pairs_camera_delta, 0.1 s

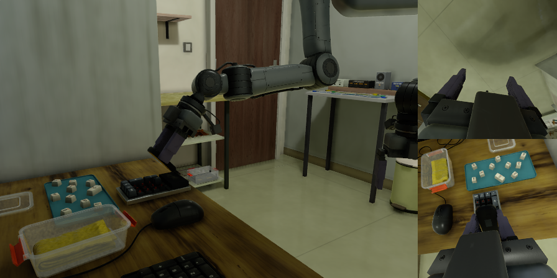R -117 37 750, -54 83 -13, -52 -20 83, 42. L 466 110 739, 1 97 24, -97 -5 23, 94. Base. Camera 308, -1 -97 -24

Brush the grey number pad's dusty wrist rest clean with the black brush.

R: position x=+0 y=+7 z=+4 rotation rx=+0.0 ry=+0.0 rz=+0.1 grip=-10 | L: position x=-1 y=+0 z=-1 rotation rx=-0.1 ry=+0.0 rz=+0.0 | base forward=+0 left=+0 turn_left=+0.0
